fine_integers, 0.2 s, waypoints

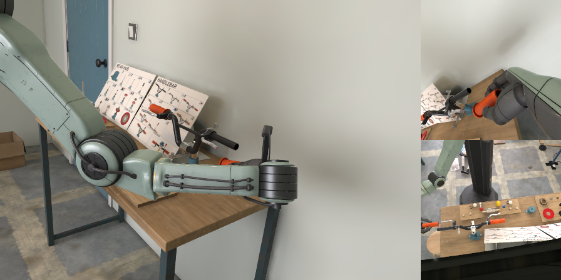R 674 10 162, -48 83 -29, 86 39 -32, 21, tips 20 34 148, 31 76 150, 8 73 150, -13 51 68. Base. Camera 458 -721 498, 16 93 -33, 99 -13 11
67450,1028,16239,-12126,-14559,-4848,2078,1962,3444,14830,3139,7553,14957,791,7312,14988,-1342,5134,6764,0,0,0

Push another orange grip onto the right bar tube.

70269,1366,17549,-12128,-12925,-4653,642,2257,6597,13644,2848,6032,14429,696,5880,14338,-1337,5051,6812,7,0,-4
